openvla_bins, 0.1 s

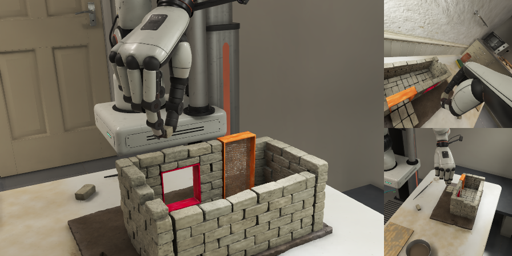R -48 -6 675, 3 95 31, -54 28 -80, 6, tips 21 45 176, 23 80 178, 9 64 89, -14 61 80, -31 59 73. Camera 362, -4 -95 -31

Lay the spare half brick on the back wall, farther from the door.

133 126 118 126 115 123 0 128 128 128 128 128 128 128 128 128 128 128 128 128 128 128
